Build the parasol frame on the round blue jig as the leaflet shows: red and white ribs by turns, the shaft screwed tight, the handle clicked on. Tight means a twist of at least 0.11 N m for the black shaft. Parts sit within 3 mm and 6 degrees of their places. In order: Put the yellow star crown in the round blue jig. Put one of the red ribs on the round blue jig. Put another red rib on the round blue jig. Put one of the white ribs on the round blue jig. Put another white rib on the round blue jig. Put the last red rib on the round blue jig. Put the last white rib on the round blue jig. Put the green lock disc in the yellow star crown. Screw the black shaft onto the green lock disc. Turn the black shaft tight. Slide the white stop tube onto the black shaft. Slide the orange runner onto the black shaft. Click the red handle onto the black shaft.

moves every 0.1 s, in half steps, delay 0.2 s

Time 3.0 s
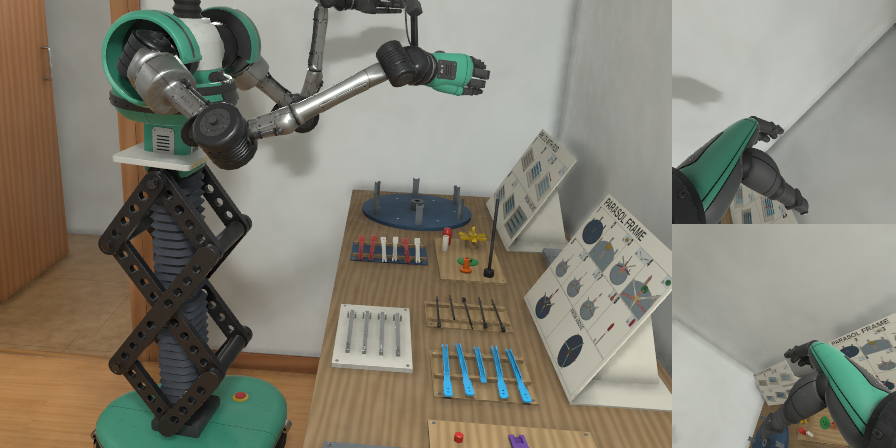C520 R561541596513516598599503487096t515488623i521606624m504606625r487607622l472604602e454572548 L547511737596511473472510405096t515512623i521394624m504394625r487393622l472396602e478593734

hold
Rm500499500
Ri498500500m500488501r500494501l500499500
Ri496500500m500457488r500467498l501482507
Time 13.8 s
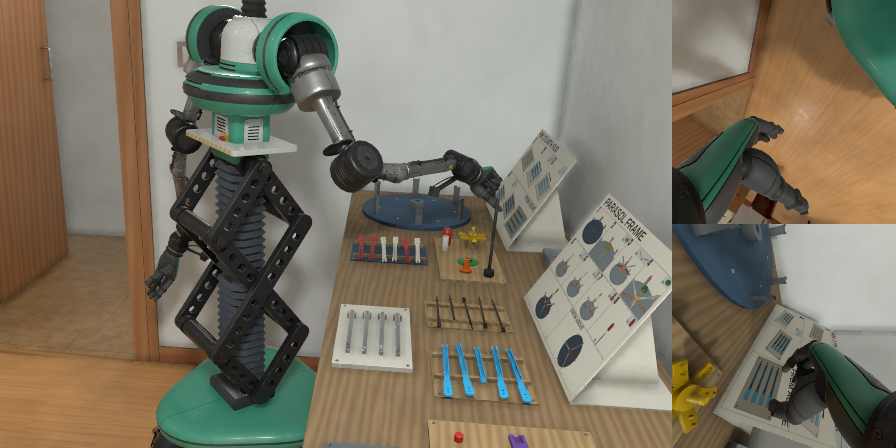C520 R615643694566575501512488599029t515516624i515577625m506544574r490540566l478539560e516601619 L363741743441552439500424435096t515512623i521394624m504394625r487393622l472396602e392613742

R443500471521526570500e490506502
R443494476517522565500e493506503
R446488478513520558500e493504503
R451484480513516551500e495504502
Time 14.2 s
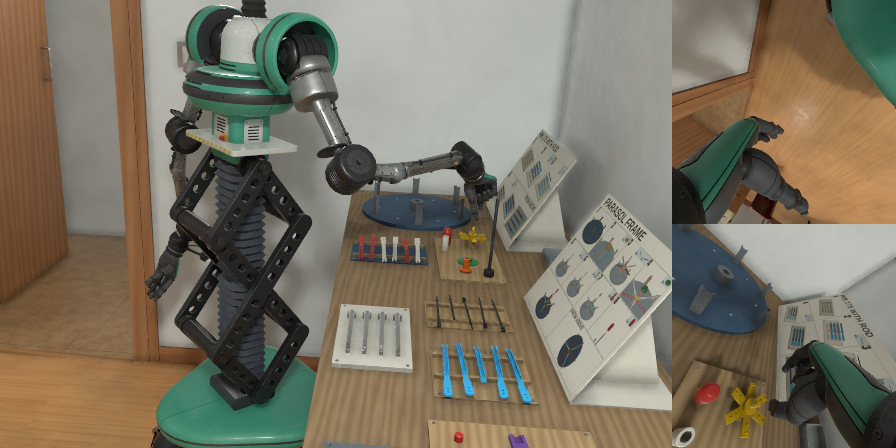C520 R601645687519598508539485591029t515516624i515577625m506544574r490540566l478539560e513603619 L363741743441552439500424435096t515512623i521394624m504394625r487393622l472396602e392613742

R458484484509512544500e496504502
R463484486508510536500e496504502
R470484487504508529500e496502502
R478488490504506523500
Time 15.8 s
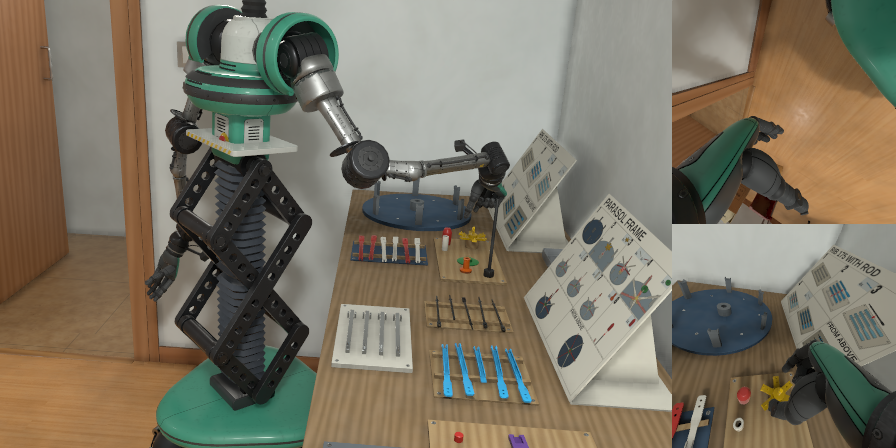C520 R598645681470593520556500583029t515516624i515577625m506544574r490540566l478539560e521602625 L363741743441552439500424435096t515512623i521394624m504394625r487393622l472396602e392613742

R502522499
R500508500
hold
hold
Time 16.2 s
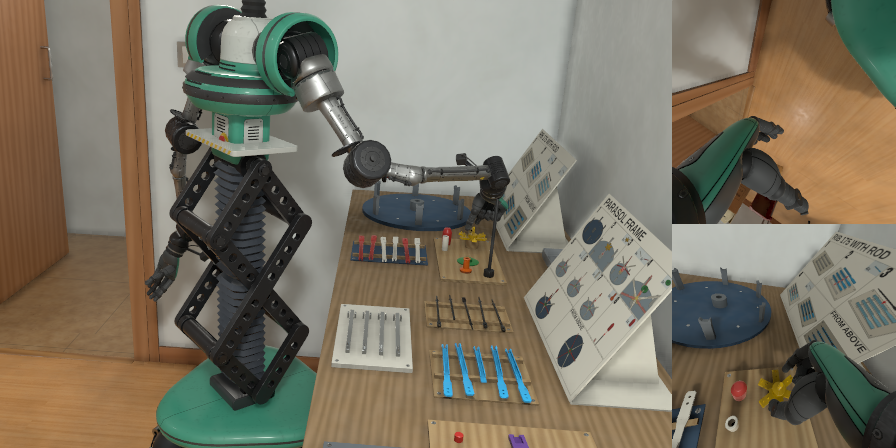C520 R600652681470593521557500582029t515516624i515577625m506544574r490540566l478539560e522602628 L363741743441552439500424435096t515512623i521394624m504394625r487393622l472396602e392613742

R503506503497500499500
R506516504497500497500
R503526503
R501532502
R500530500
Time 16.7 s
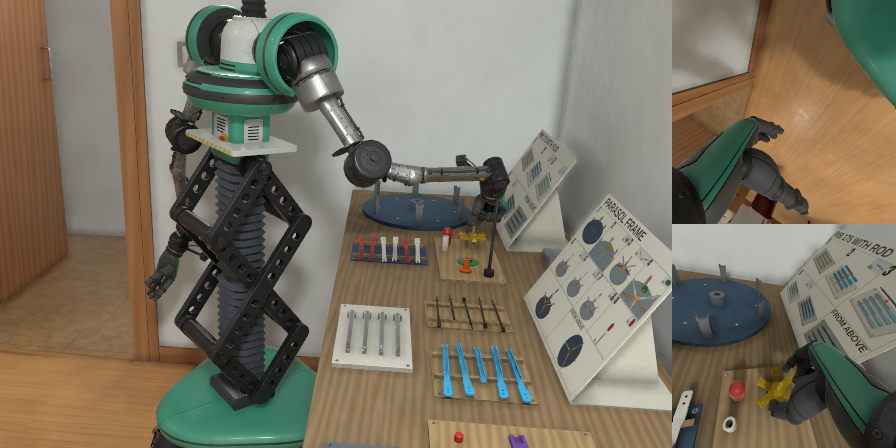C520 R600654681471594519557501582029t515516624i515577625m506544574r490540566l478539560e523602629 L362741743441552439500424435096t515512623i521394624m504394625r487393622l472396602e392613742

R500524500
R500514500
R500506500
hold
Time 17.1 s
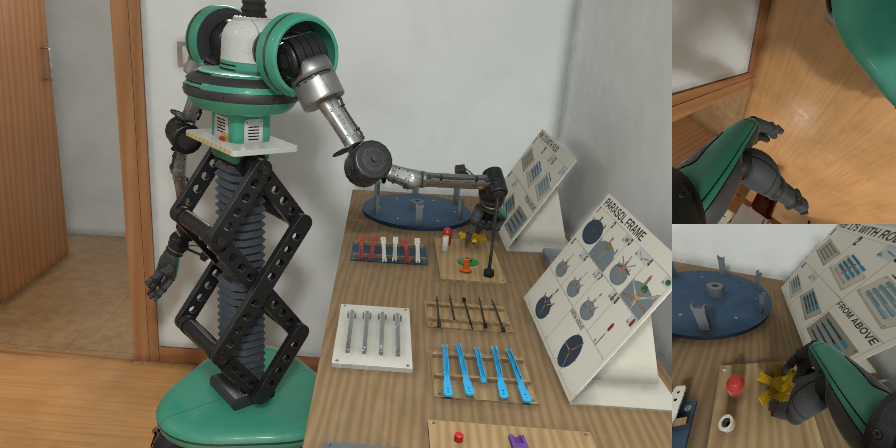C520 R601660681471594519557501582029t515516624i515577625m506544574r490540566l478539560e523603631 L363741743441552439500424435096t515512623i521394624m504394625r487393622l472396602e392613742

hold
Rt500503500i500498500
R500500500t500505500i500495500
hold
R500498500t500504500i500496500
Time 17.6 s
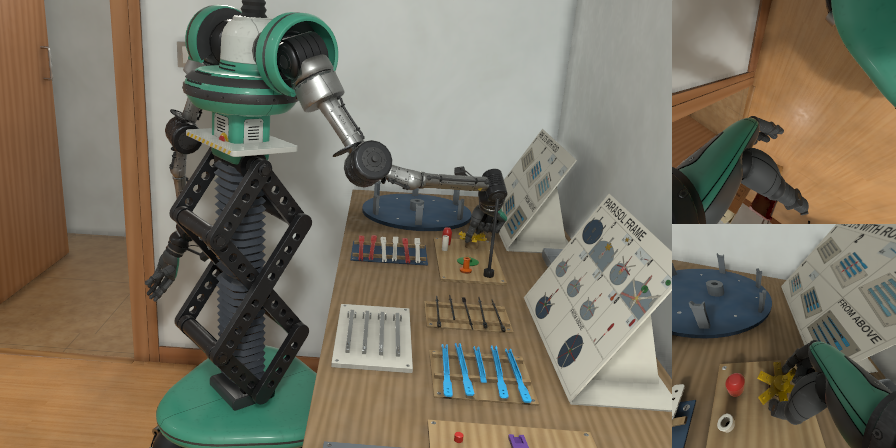C520 R601661681471594519557501582028t515518624i515576625m506544574r490540566l478539560e523603631 L363741743441552439500424435096t515512623i521394624m504394625r487393622l472396602e392613742

Rt500504500i500495500
R500492500t500501500i501500500
R500472500t501504499i501495499m500500499r500500499l500500499
R499446503t501510498i501490498m500500497r500500497l501500497
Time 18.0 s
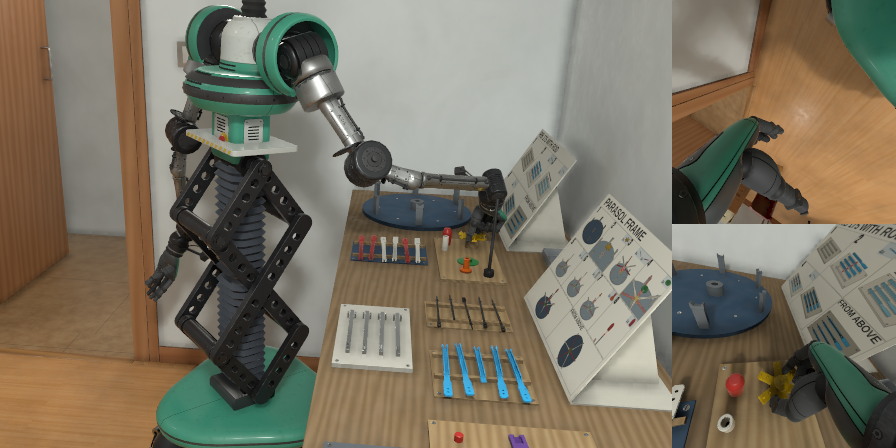C520 R601661681471594519557501582023t515521625i515573625m506544574r490540566l478539560e523603631 L363741743441552439500424435096t515512623i521394624m504394625r487393622l472396602e392613742

R496418515t501514497i501486497
R490400531m500500497r500500497l501501497
R478404558t501514497i501487497m500500497r500500497l501501497
R469418582m500500497
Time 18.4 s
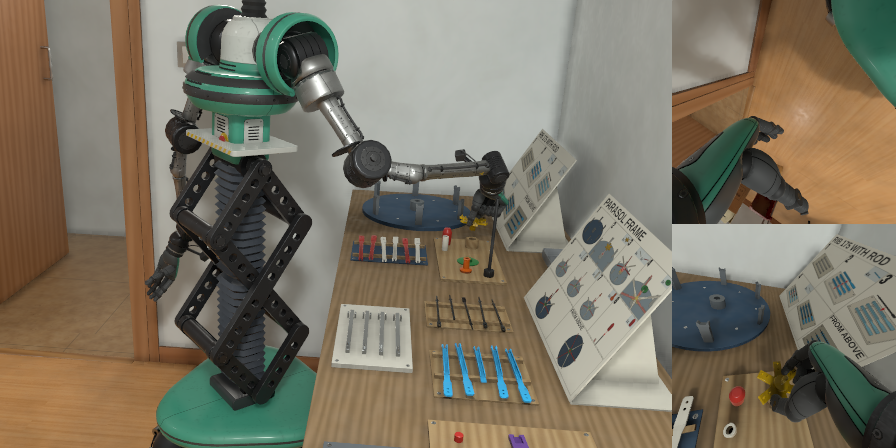C520 R600647683472594519557500582018t515524624i515570625m506544572r490540563l479539557e522602628 L363741743441552439500424435096t515512623i521394624m504394625r487393622l472396602e392613742

R464436600m500500497r500500497l500500498
R461452608m500500497l500500498
R458468614i502487497m500500497r500501497l500500498
R456480615
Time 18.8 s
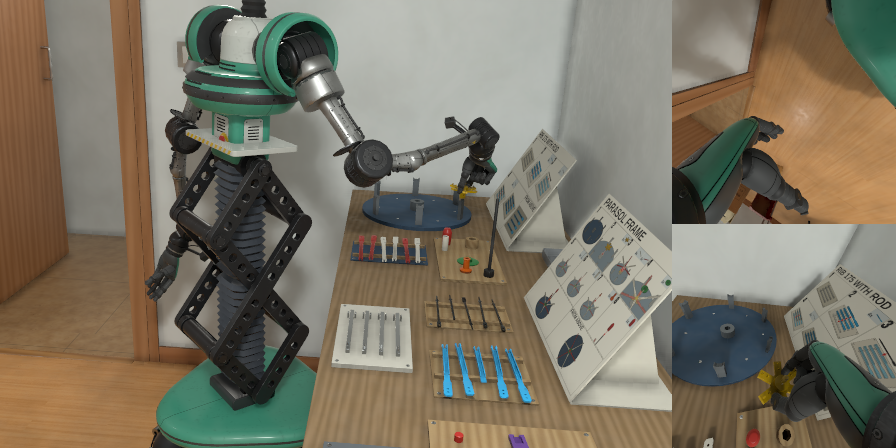C520 R593631701471594519557501582016t515525624i515569625m506544568r490540560l479540554e523602630 L362741743441552439500424435096t515512623i521394624m504394625r487393622l472396602e392613742

R456494615t501512497m500500497r500501498l500501498
R457504617e496514568
R456518615
R457530612m500501499r499501499l500501499
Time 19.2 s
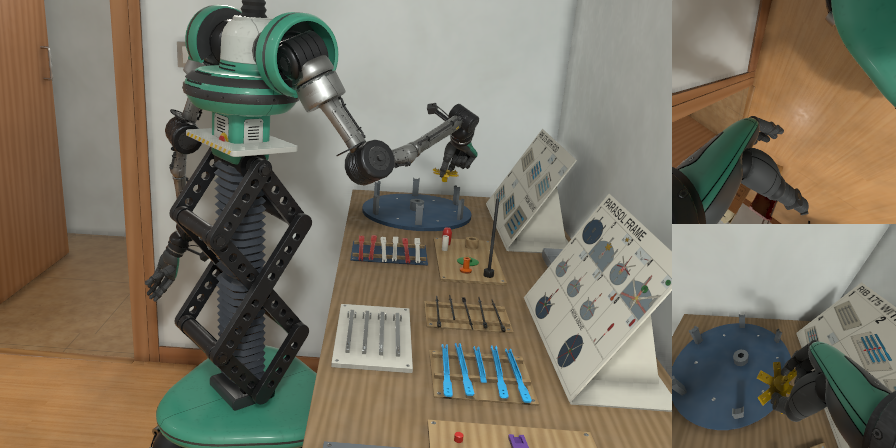C520 R584628726471594519557501582016t515525624i515568625m506544564r490541557l479541552e524604641 L363741743441552439500424435096t515512623i521394624m504394625r487393622l472396602e392613742

R460548604
R462562594499502498500
R471572571
R480574547e488502527
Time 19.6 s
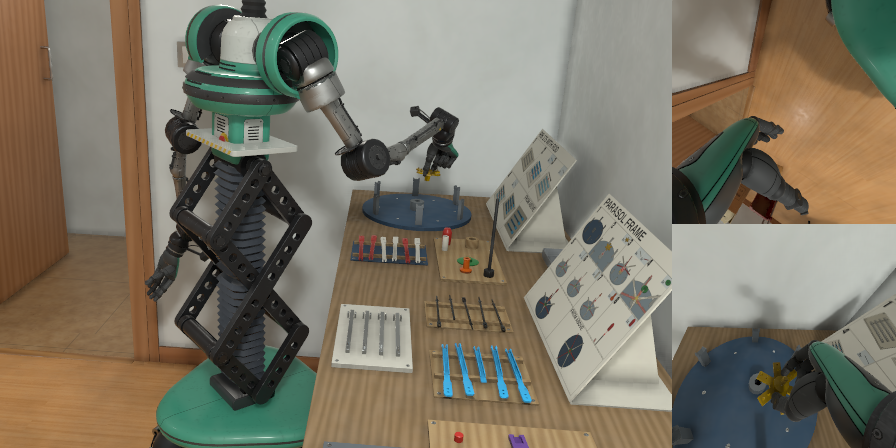C520 R575636749471594519557501582015t515526623i515568624m506545563r490542556l478542551e523606656 L363741743441552439500424435096t515512623i521394624m504394625r487393622l472396602e392613742

R490566522502500499500e501498506
R497552508e504500498
R501530497
R501510497
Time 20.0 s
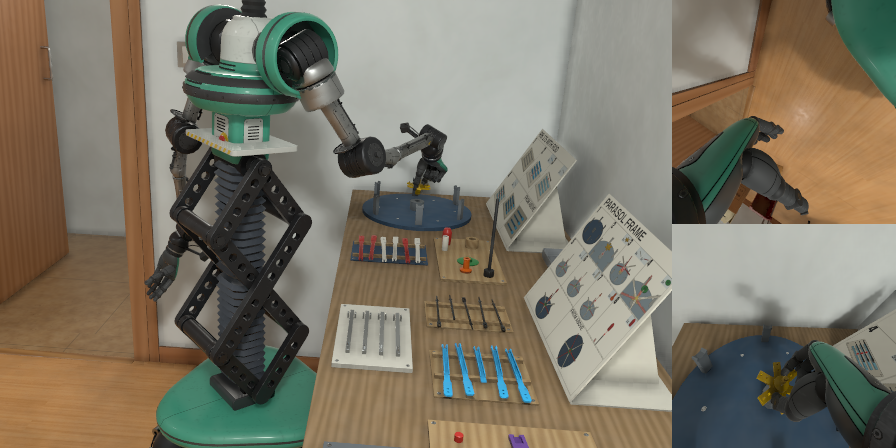C520 R572650759471594519557501582016t515525624i515568625m506545563r490542556l478542551e521607663 L362741743441552439500424435096t515512623i521394624m504394625r487393622l472396602e392613743

hold
hold
R497502497500500491500
R495502498500500487500
R497502497499500489500
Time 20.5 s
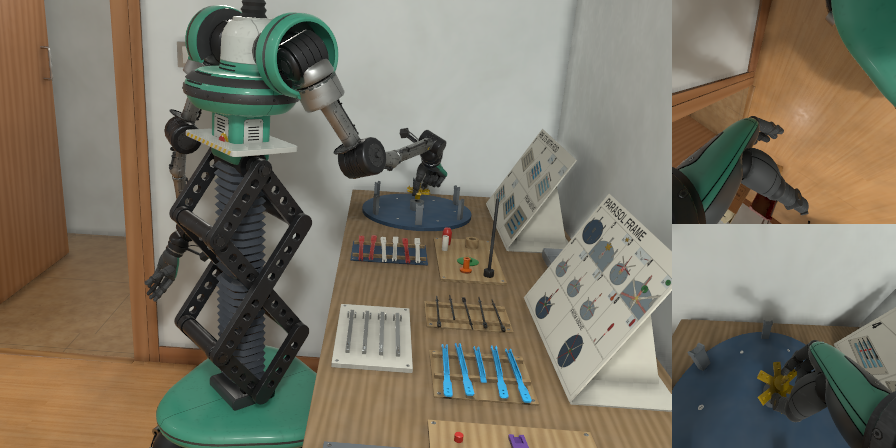C520 R572653759471594519557501582017t515525624i515569625m506545563r490542556l478542551e521607663 L362741743441552439500424435096t515512623i521394624m504394625r487393622l472396602e391613742

R499502498
R500506500
R500510500
R500512500
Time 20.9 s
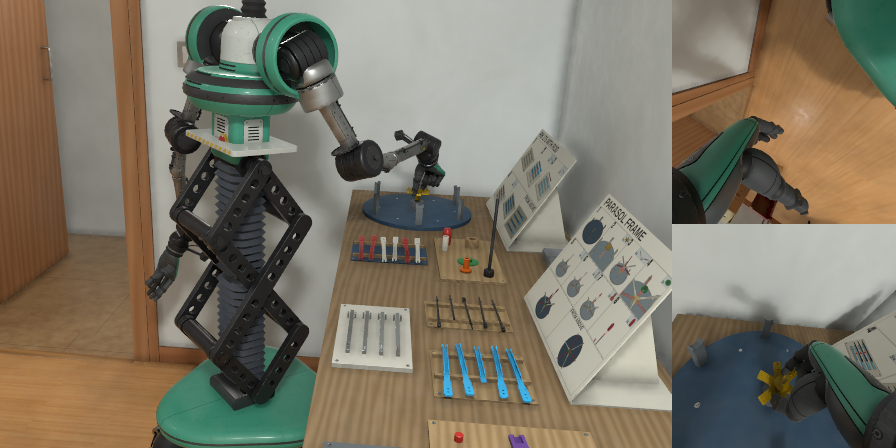C520 R571653758478596519557497582017t515525624i515569625m506545563r490542556l478542551e519608661 L362741743441552439500424435096t515512623i521394624m504394625r487393622l472396602e391613742

R500514500
R500516500
R500516500
R500512500
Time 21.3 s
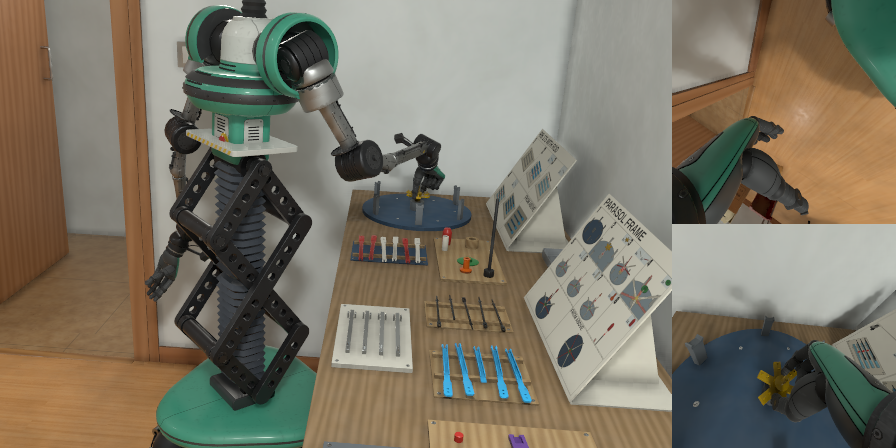C520 R571656758478596519557497582017t515525624i515569625m506545563r490542556l478542551e519608661 L363741743441552439500424435096t515512623i521394624m504394625r487393622l472396602e391613742

R499508498
hold
hold
hold
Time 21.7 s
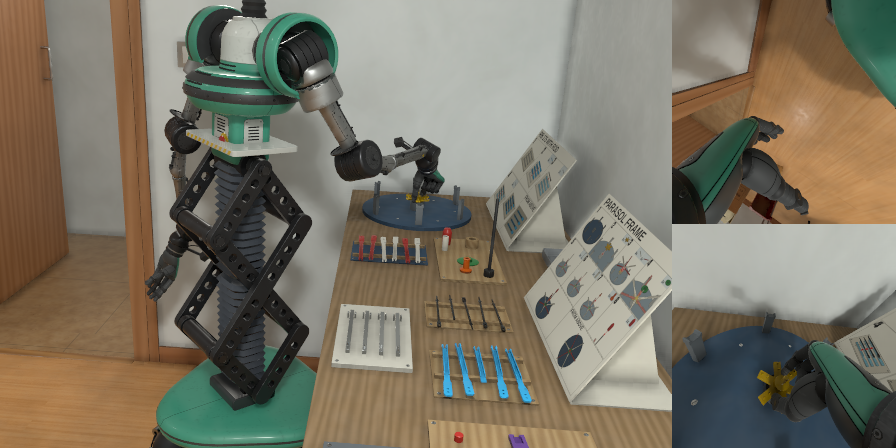C520 R571658759478596519557497582017t515525624i515569625m506545563r490542556l478542551e519608661 L363741743441552439500424435096t515512623i521394624m504394625r487393622l472396602e391613742

Rt501507499i501494499
Rt499500500i500499500
R500502500t500499500i500501500
Rt500499500i500501500
Rt500498500i500502500
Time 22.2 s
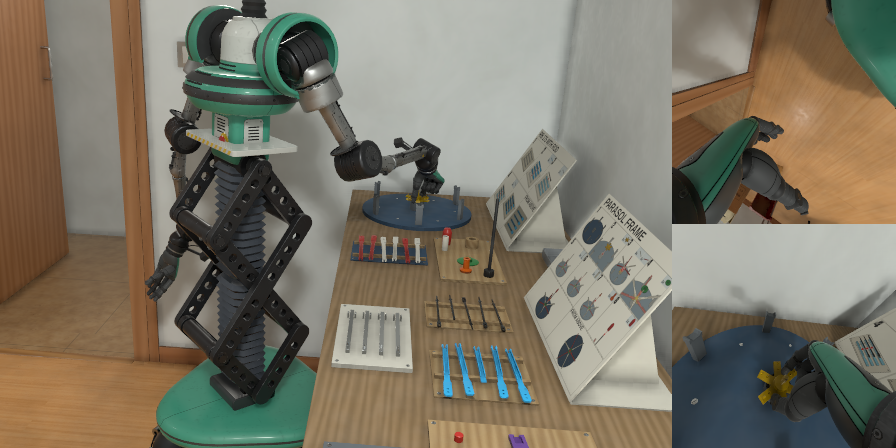C520 R571659758478596519557497582020t515523624i515571625m506545563r490542556l478542551e519608661 L363741743441552439500424435096t515512623i521394624m504394625r487393622l472396602e391613742

Rt500498500i500502500
Rt500494500i500506500m500499504r500500503l500499503
Rt500494500i500506500m500500506r500499504
Rt500494500i500506500m500500506r501497505l501498506
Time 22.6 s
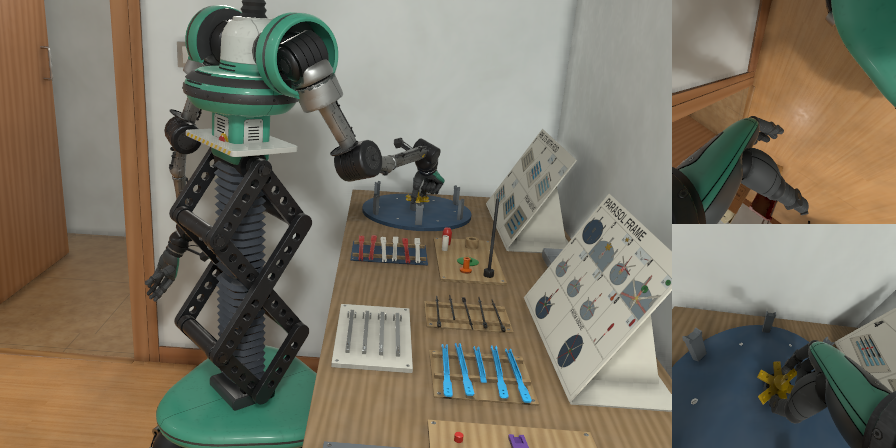C520 R571659758478596519557497582023t515521624i515573625m506545563r490542556l478542551e519608661 L363741743441552439500424435096t515512623i521394624m504394625r487393622l472396602e391613742

R500498500t500498500i500501500m500500506r500499505l500499504
R500488500m500499505r500500504l500500503
R500472500t500501500m500499504r500501503l500500502
R502458499r500500502
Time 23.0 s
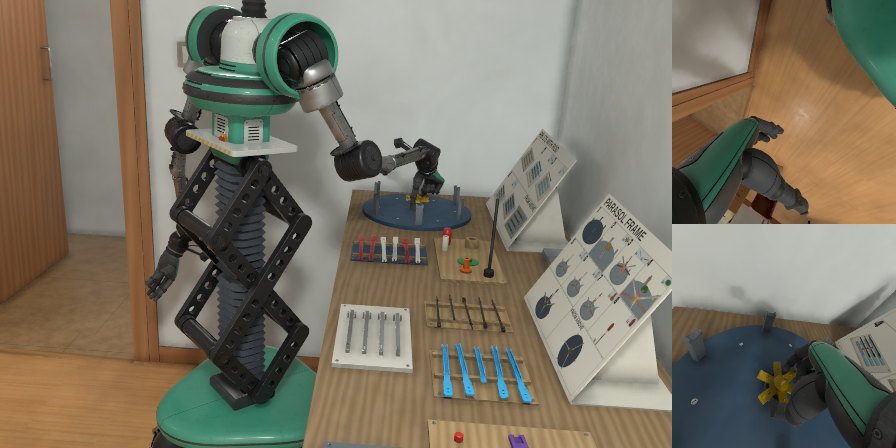C520 R571659758478596519557497582031t515515624i515579625m506544571r490540563l478540557e519608661 L363741743441552439500424435096t515512623i521394624m504394625r487393622l472396602e391613742

R502452499r500500502
R500462500l501500501
R500480500
hold
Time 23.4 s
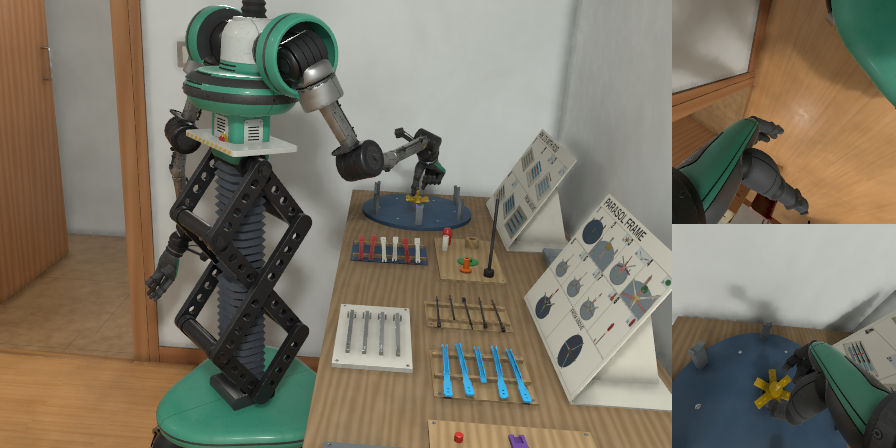C520 R571650758478596519557497582030t515516624i515578625m506543574r490540565l478540558e520608660 L363741743441552439500424435096t515512623i521394624m504394625r487393622l472396602e391613742

Rl500499501
hold
R492496488499502498500t500505500i500495500
R481488467498506496500t500511500i500489500
R465486439495514494500t500511500i500489500
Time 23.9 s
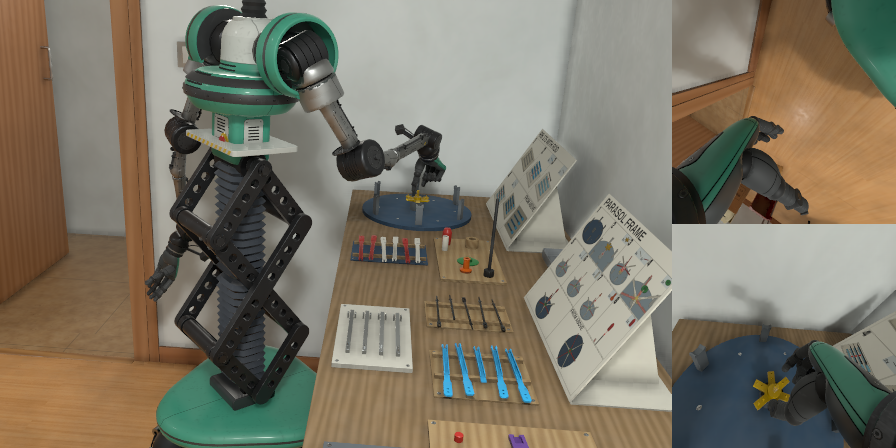C520 R571649758478596519557497582030t515516624i515578625m506543574r490540566l479539560e520608660 L363741743441552439500424435096t515512623i521394624m504394625r487393622l472396602e391613742

R451488412491522489500t500510500i500489500
R439490396485530487500t500499500i500499500
R435492391483536486500t500504499i500495499m500500499r500500499l500500499
R435496391480540485500t500502500i500497500m500500501r500499500l501500500
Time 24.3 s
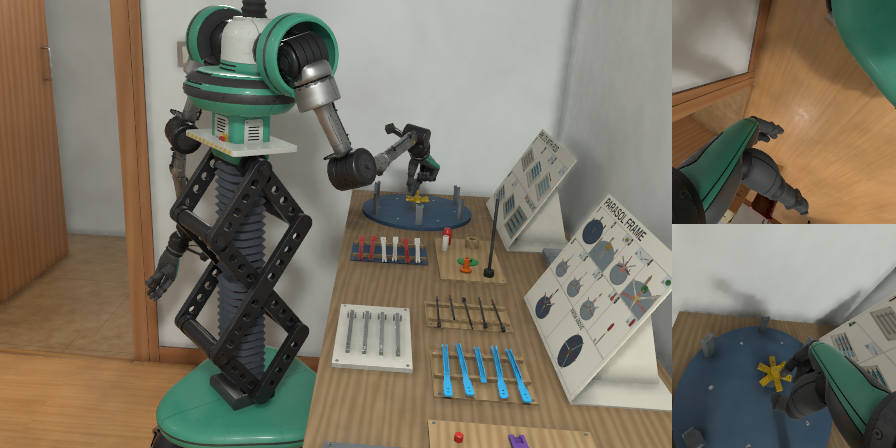C520 R565646746485597517565497576012t515527624i516566625m506543574r490540566l479539560e513612647 L363741743441552439500424435096t515512623i521394624m504394625r487393622l472396602e391613742

R437500390475544485500r500500501
R437502390472546486500t500502501m500500501r500500501
R437506390470546487500t500501500i500499500
R437510390471546489500t500506498i501493498m500500498r500500498l500501499
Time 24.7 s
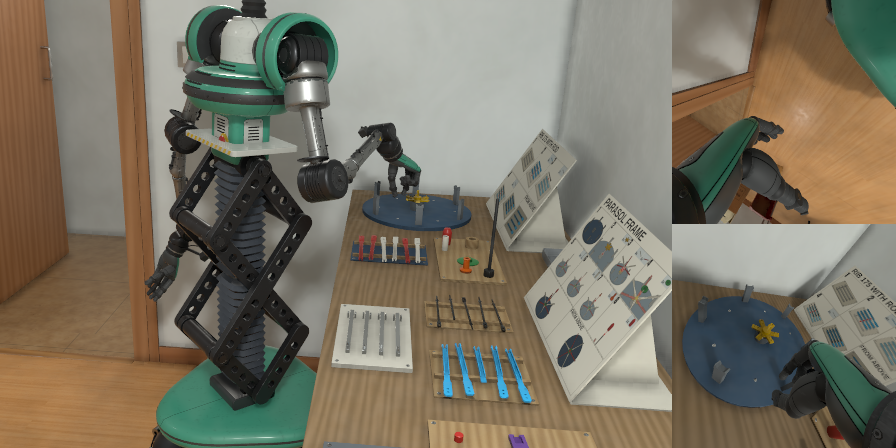C520 R551645723499600506584497555008t515530624i516562625m506543574r490540566l479539560e495614630 L362741743441552439500424435096t515512623i521394624m504394625r487393622l472396602e391613742

R439514391470544492500t500501500i500499500m500500499r500500499l499500500
R440518393472542495500t500505499i500495499m500500499r500500499l500500499
R440524393472540497500t501509498i501492498m500500497r500500497l500500497
R446534401476534500500t500499501i500503501m500500501r500500501l501500500
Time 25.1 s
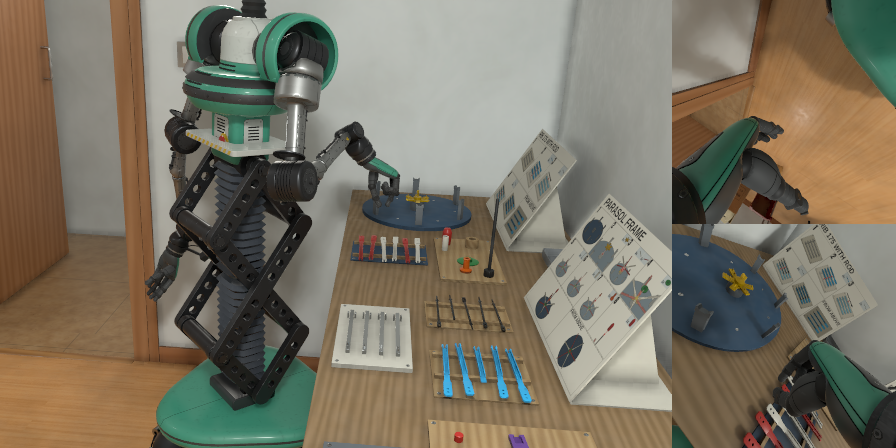C520 R538647699505599486597498524002t515534623i516558624m506543573r490540565l479539559e478611621 L362741743441552439500424435096t515512623i521394624m504394625r487393622l472396602e391613742

R455542417480526500500
R466548441486518502500i499507502r500500502l500500502
R481548467492510502500
R494536487496506500500
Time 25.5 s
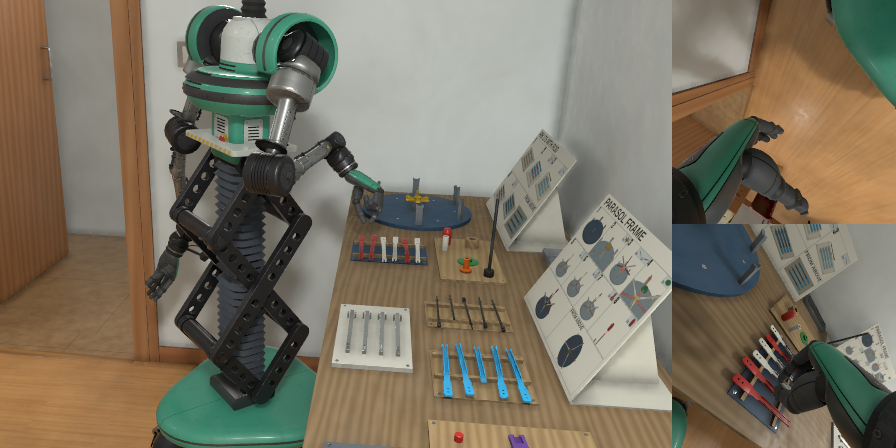C520 R527654678501595470600499500001t515535624i516559625m507543574r490540565l479539559e466605614 L362741743441552439500424435096t515512623i521394624m504394625r487393622l472396602e391613742

R498518496
R500504500498500501500
hold
hold
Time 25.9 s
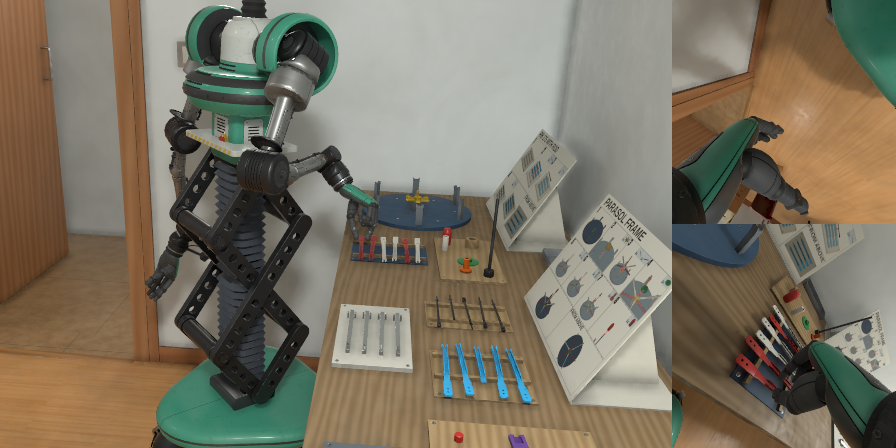C520 R524661673498594466600500494004t515533625i516561626m507543574r490540566l479539559e464605613 L363741743441552439500424435096t515512623i521394624m504394625r487393622l472396602e391613742

R500512500
R500524500
R500528500501500502500
R500524500
